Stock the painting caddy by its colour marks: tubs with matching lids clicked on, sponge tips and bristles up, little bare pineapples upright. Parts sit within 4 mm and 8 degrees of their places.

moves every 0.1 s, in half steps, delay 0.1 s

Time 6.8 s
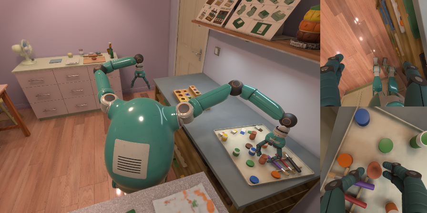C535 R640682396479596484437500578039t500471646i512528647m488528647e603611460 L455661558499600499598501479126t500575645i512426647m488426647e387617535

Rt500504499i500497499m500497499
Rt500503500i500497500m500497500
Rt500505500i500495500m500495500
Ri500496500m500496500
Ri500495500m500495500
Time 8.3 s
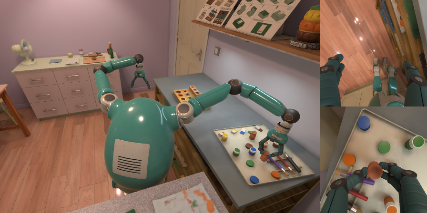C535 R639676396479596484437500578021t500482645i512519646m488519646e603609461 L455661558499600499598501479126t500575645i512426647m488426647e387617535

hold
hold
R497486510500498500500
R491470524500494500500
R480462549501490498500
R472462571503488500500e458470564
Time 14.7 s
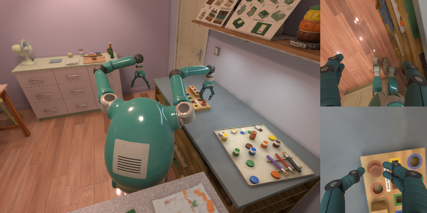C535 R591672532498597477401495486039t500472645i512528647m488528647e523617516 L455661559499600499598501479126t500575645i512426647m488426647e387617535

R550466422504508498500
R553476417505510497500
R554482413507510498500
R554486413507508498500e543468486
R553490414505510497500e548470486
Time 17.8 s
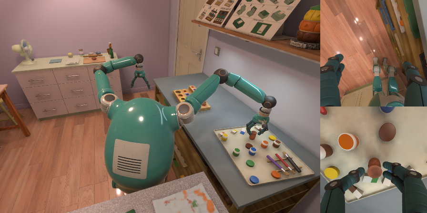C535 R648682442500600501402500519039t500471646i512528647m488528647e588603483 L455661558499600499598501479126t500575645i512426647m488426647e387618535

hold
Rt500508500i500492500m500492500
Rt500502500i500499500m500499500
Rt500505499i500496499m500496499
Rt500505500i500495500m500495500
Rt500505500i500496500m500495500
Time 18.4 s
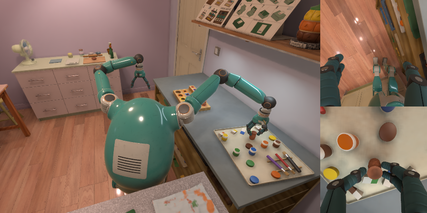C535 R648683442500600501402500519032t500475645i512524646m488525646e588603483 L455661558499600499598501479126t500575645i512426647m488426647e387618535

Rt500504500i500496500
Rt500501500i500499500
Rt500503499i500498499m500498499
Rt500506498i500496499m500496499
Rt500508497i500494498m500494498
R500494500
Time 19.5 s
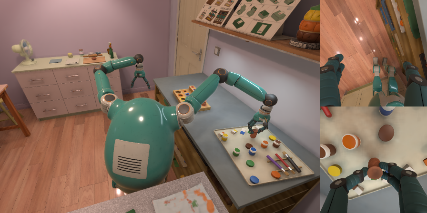C535 R648678442500600500402500519020t500482645i512519646m488519647e587601483 L455661558499600499598501479126t500575645i512426647m488426647e387618535

hold
R501500498
hold
hold
R495484509500498500500
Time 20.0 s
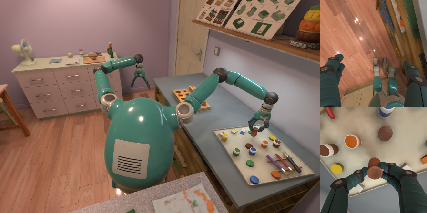C535 R648675442500600501402500519020t500482645i512519646m488519646e586601483 L455661558499600499598501479126t500575645i512426647m488426647e387618535

R486468523500494500500
R472460547500488500500
R460458570500484500500
R452462582500482503500
R448468587500478503500
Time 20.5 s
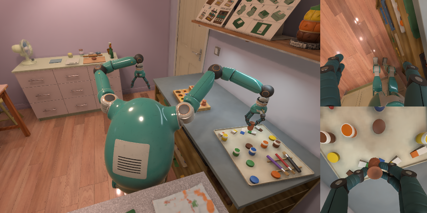C535 R642667452501600501401501511020t500482645i512519646m488519646e578597489 L455661558499600499598501479126t500575645i512426647m488426647e387618535

R447474589502476501500
R449478590502476501500e426484532
R447482591502476501500e429486526
R447484591502476501500
R447486591502474501500
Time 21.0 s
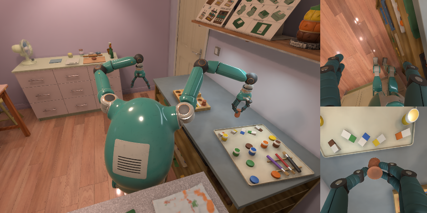C535 R628660477499600501401500489020t500482645i512519646m488519646e557593499 L455661558499600499598501479126t500575645i512426647m488426647e387617535

R447488591502472501500
R447490591502472501500
R447494591502472501500
R447496591503472500500
R447498591503474500500
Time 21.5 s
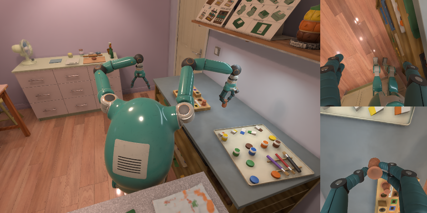C535 R613658503498600502407499464020t500482645i512519646m488519646e540594505 L455661558499600499598501479126t500575645i512426647m488426647e387618535

R447500591503474503500e458506507
R449504590502474501500e465506505
R449508590503476500500
R447514591503476500500
R447522591502478501500
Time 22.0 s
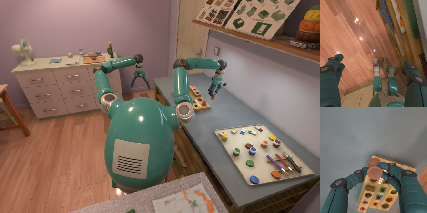C535 R599658528498600503418500442020t500482645i512519646m488519646e528597508 L455661558499600499598501479126t500575645i512426647m488426647e387617535

R450530586502478501500
R455544579503480500500
R462554567503484500500
R475552542502488501500
R489544519502492501500
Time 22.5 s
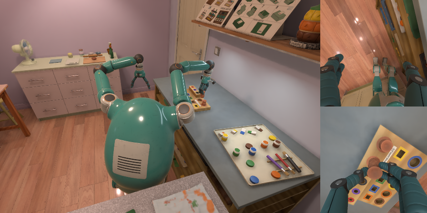C535 R586668551497600503431500427020t500482645i512519646m488519646e522606512 L455661558499600499598501479126t500575645i512426647m488426647e387617535

R498524506
R500506500
hold
hold
R498508499
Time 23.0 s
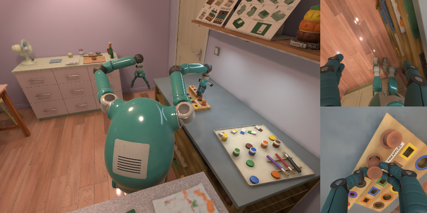C535 R585674553496600504434500425020t500482645i512519646m488519646e522609513 L455661558499600499598501479126t500575645i512426647m488426647e387617535

R497516500502500501500
R497518500
R500516500
R500518500
R500518500
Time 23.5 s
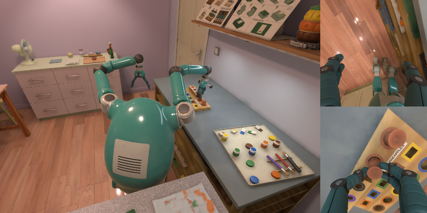C535 R584678553496600505434501425020t500482645i512519646m488519646e522610514 L455661558499600499598501479126t500575645i512426647m488426647e387617535

R500512500
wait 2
Rt500504498i500497499m500497499
Rt500501500i500499500m500499500
Rt500498500i500501500m500501500
Rt500497500i500503500m500503500
Rt500496500i500504500m500504500
Rt500492500i500509500m500508500
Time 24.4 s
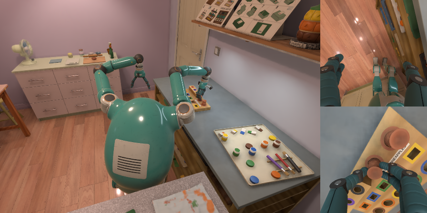C535 R584681553496600505434501425024t500480645i512520646m488521647e522612514 L455661558499600499598501479126t500575645i512426647m488426647e387617535

Ri500506500m500506500
hold
hold
Rt500499500
R500488500
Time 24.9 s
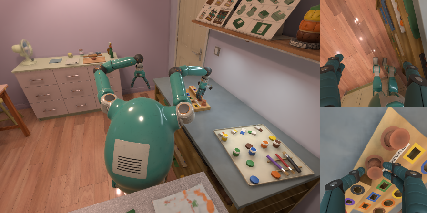C535 R584681553496600505434501425038t500472646i512527646m488528647e522612514 L455661558499600499598501479126t500575645i512426647m488426647e387617535

R500468500e502478491
R500450500
R498444499
R498456499
R500480500
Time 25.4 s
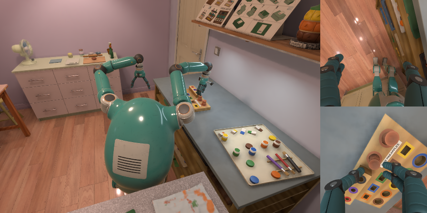C535 R584670553496600505434501425039t500471646i512527646m488528647e522607512 L455661558499600499598501479126t500575645i512426647m488426647e387617535

hold
R500500500
hold
B501499497
B502498487
B504497472
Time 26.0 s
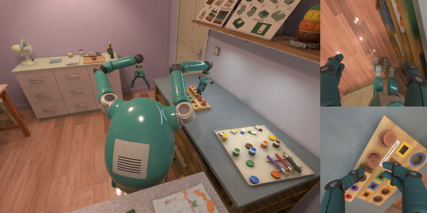C535 R584668553496600505434501425039t500471646i512527646m488528647e523606512 L456661559499600499598501479126t500575645i512426647m488426647e387617536

B506496458
B508495447
B509493437
B510492431
B511492428
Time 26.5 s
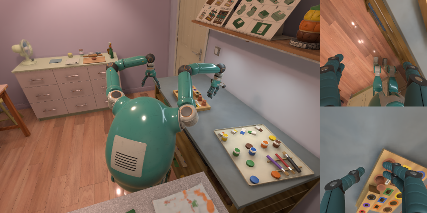C535 R607669535497600505422501437039t500471646i512527646m488528647e539606504 L481661562499600499593501462126t500575645i512426647m488426647e409617551

B511493429
B510493432
B509494438
B507494448
B506496460
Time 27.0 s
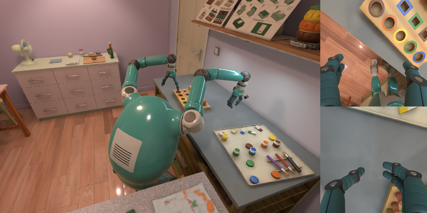C535 R633669503498600506409501458039t500471646i512527646m488528647e562606488 L517661559499600500581501441126t500575645i512426647m488426647e449617566

B504497473
B502499487
hold
hold
hold
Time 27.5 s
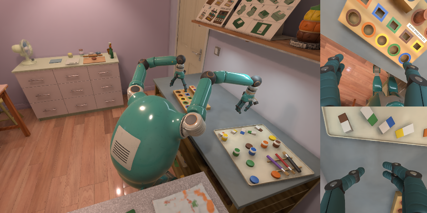C535 R643669486498600506405501468039t500471646i512527646m488528647e568606481 L534661555499600500574501433126t500575645i512426647m488426647e463617569

hold
hold
hold
R513494490500498500500t500503500i500498500m500498500
R530490476502494501500i500499500
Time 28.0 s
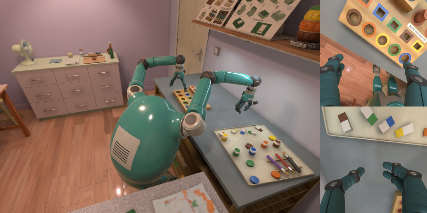C535 R642669486499600506405501468039t500471646i512527646m488528647e568606481 L534661555499600500574501433126t500575645i512426647m488426647e462617569

R555500459502486504500t500506498i500496499m500496499
R572512448502482504500t500501500i500499500m500499500
R581526440503480505500t500504499i500497500m500497499
R581536440503478505500t500500501i500501500m500499500
R574548445503478505500t500498501i500500501
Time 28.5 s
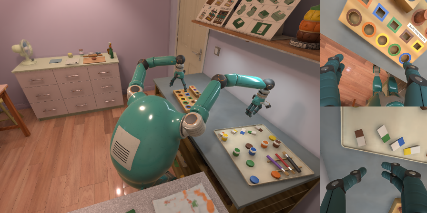C535 R658670475494600507410498456032t500476645i512525646m488525646e586608472 L534661555499600500574501433126t500575645i512426647m488426647e462617569

R564556452505480504500
R541552469504486501500t500498500
R520542485503492500500
R507524495
hold
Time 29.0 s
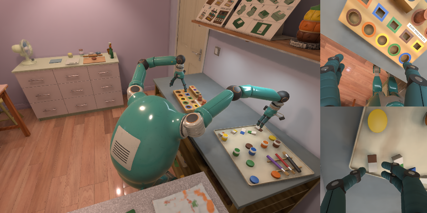C535 R671682464490599509418496443033t500474646i512525647m488524646e603619460 L534661555499600500574501433126t500575645i512426647m488426647e462617569

hold
hold
R502512504
R503524503499500502500
R503528503
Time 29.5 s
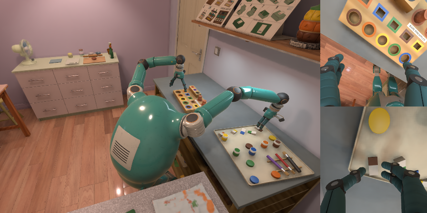C535 R672686464489599509418496442033t500474645i512525647m488524646e603620460 L533661555499600500574501433126t500575645i512426647m488426647e462617569

R502524501
R500522500
R498518499
R500512500
hold
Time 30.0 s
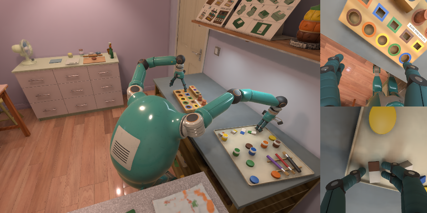C535 R672692464489599508418496442033t500474645i512525647m488524646e604624460 L534661555499600500574501433126t500575645i512426647m488426647e462617569

Ri500499500
hold
R500504500
R500500500t500500501
R500498500
hold
Rt500504500i500495500m500497501
Rt500506500i500494500m500496501
Rt500506500
Rt500505500i500495500m500494500
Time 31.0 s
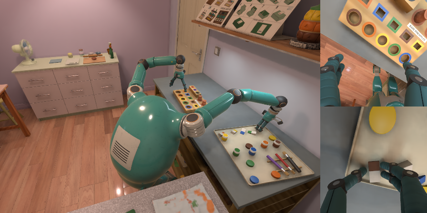C535 R672691464489599508418496442027t500478646i512521647m488522647e604624460 L534661555499600500574501433126t500575645i512426647m488426647e462617569

Rt500503499i500498499m500497499
Rt500503499i500497499m500497499
Rm500498499
hold
hold
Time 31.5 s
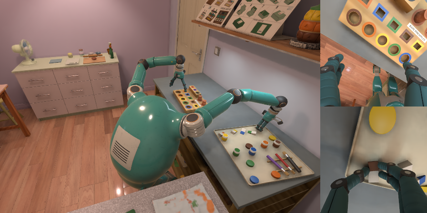C535 R672691464489599508418496442018t500482645i512517646m488518646e604624460 L534661555499600500574501433126t500575645i512426647m488426647e462617569

R500490500
R500480500
R500462500
R500446500
R500430500
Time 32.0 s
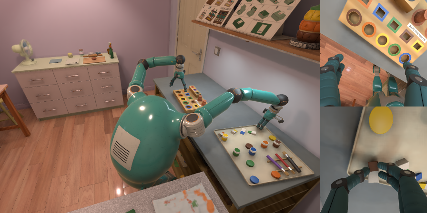C535 R672687464489599508419496442017t500483645i512516646m488517646e604622459 L534661555499600500574501433126t500575645i512426647m488426647e462617569

R500424500
R498434499
R498452499
R500476500
R500492500
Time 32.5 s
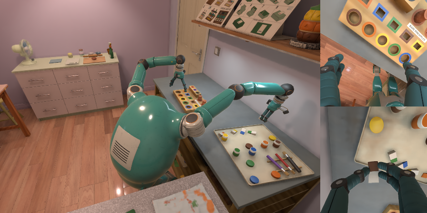C535 R672670464489599508418496442017t500483645i512516646m488517646e604615456 L534661555499600500574501433126t500575645i512426647m488426647e462617569

R500500500
hold
hold
B499502505
B497506513
B494510523
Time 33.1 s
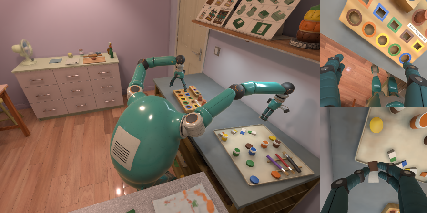C535 R672669464489599508419496442017t500483645i512516646m488517646e603614456 L533661555499600500574501433126t500575645i512426647m488426647e461617569

B491514532
B489517540
B487520548
B485523555
B483526562
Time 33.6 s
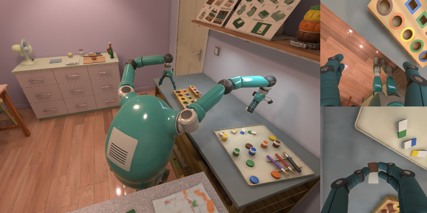C535 R659669487488599507426496433017t500483645i512516646m488517646e590614474 L511661562499600500581501442126t500575645i512426647m488426647e435617567

B481529567
B479530572
B478531575
B478532579
B478533580
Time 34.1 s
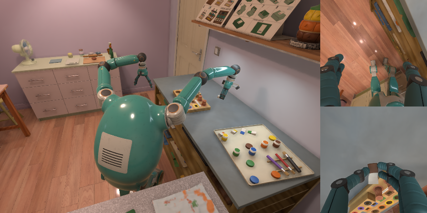C535 R617669537486599503447495415017t500483645i512516646m488517646e558614502 L454661566499600499594501467126t500575645i512426647m488426647e383617552

B477533580
B477533579
B478533578
B479531574
B480529570
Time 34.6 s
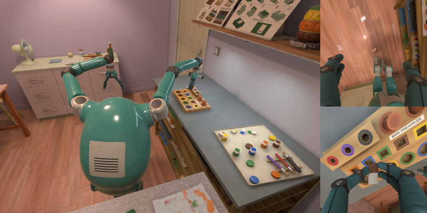C535 R559668574486599499475496403017t500483645i512516646m488517646e512614523 L394661553500600499600500497126t500575645i512426647m488426647e331617518

B482527565
B483525560
B485522553
B488519545
B490516537
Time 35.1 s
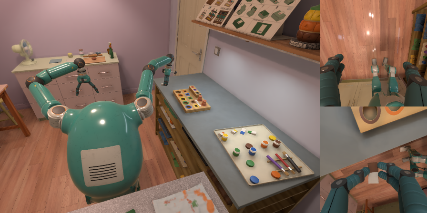C535 R506668590487599496500496400017t500483645i512516646m488517646e473614530 L351661530500600499598500521126t500575645i512426647m488426647e298617481

B493512529
B495508520
B497504510
hold
hold
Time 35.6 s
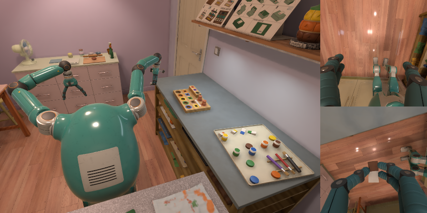C535 R483668593488599495509496401017t500483645i512516646m488517646e457614530 L335661518500600499595500531126t500575645i512426647m488426647e288617464

hold
hold
hold
hold
hold
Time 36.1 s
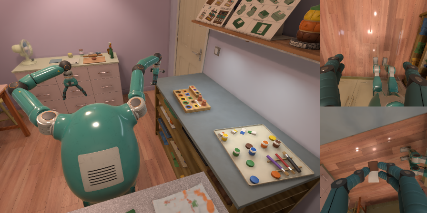C535 R484669593487599495509496401017t500483645i512516646m488517646e457614530 L336661519500600499595501530126t500575645i512426647m488426647e288617464

R507484495502498494500
R519468487503498487500
R539464475505496478500
R559468463507492470500
R566478458507492467500
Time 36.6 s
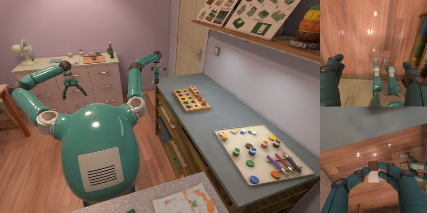C535 R491663589500600498511498401017t500483645i512516646m488517646e452610528 L336661519500600499595501530126t500575645i512426647m488426647e288617464

R566488458508492465500
R564494460507492464500
R560496462507492464500
R559500463505492463500
R559502463505494463500
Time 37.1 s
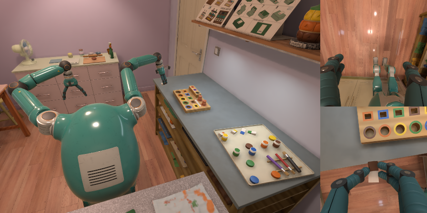C535 R509659578532595506519500402017t500483645i512516646m488517646e437607523 L336661519500600499595501530126t500575645i512426647m488426647e288617464

R558506465504494464500
R555506465504494464500
R554508467504494464500
R554510467504494464500e473524495
R555510465502494463500
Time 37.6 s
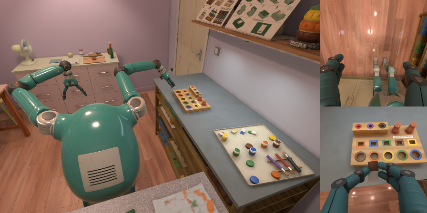C535 R525661568561578512524496403017t500483645i512516646m488517646e427614521 L336661519500600499595501530126t500575645i512426647m488426647e288617464

R555512465502494463500
R557514466502494463500
R557516466504496464500
R557518466504496464500
R558518468503496466500
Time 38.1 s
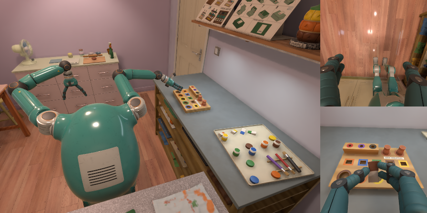C535 R541664559583553518527490404017t500483645i512516646m488517646e423621522 L336661519500600499595501530126t500575645i512426647m488426647e288617464

R554514467500500472500
R539514472501500477500
R528514482501498480500
R530514486501496480500
R545526477500498474500
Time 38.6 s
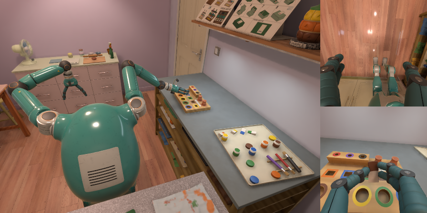C535 R553668551593532519525484405017t500483645i512516646m488517646e440604522 L336661518500600499595501530126t500575645i512426647m488426647e288617464

R557540469502498470500
R549546473502498473500e524596540
R530544483501498480500e497602531
R511528493e487570515
Re496528505
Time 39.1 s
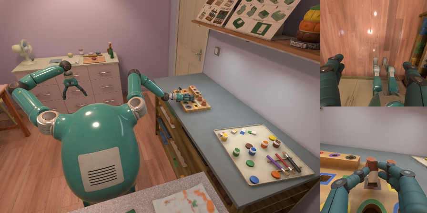C535 R564678545597511521523479405017t500483645i512516646m488517646e448623531 L336661519500600499595501531126t500575645i512426647m488426647e288618464

hold
hold
hold
hold
R496504499501502498500
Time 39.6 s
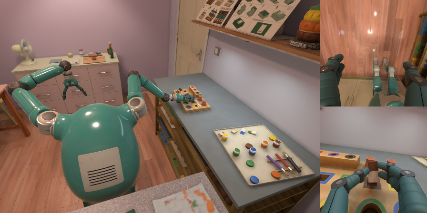C535 R564678545597510521523479405017t500483645i512516646m488517646e447626532 L336661519500600499595501530126t500575645i512426647m488426647e288618464

R494508498501504498500e479524501
R500512500500504500500e483534502
R509514502e495532503
R510514503e497530503
R507510504e496526502
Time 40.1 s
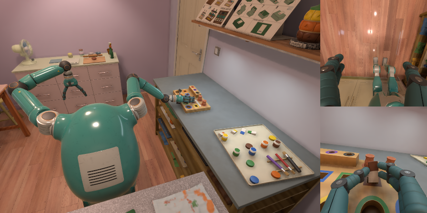C535 R565681545598510519521480404017t500483645i512516646m488517646e445633532 L336661519500600499595501530126t500575645i512426647m488426647e288617464

R502506501507500501500e497514500
R498506499513500503500e500508500
R500506497517500504500e497508500
R502510494517500504500e502514501
R502508494515500504500e497514500
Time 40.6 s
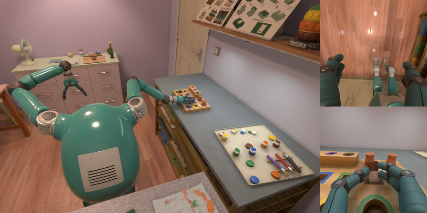C535 R565683545597510520521490403017t500483645i512516646m488517646e444637532 L336661519500600499595501530126t500575645i512426647m488426647e288617464

R501508496510500503500e493514499
R497506497e496514499
R494504498e491512498
Re491508498
R498500499
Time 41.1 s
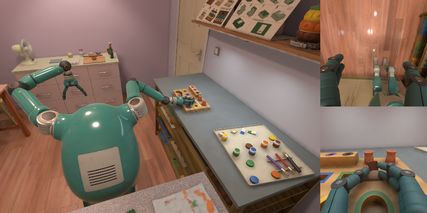C535 R565684544597510521521496402017t500483645i512516646m488517646e443641532 L336661519500600499595501530126t500575645i512426647m488426647e288617464

hold
R500500500
hold
Rt500499500i500502500m500501500
Rt500494500i500506500m500505500
Rt500492500i500508500m500508500
Rt500492500
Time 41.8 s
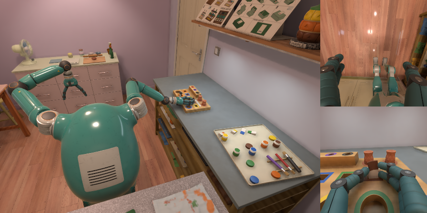C535 R565684544597510521521496402020t500481645i512518646m488518646e442641532 L336661519500600499595501530126t500575645i512426647m488426647e288617464

hold
R498498499t500498500
R485492496i500501500e478506495
R474482494e462506489
R480458496
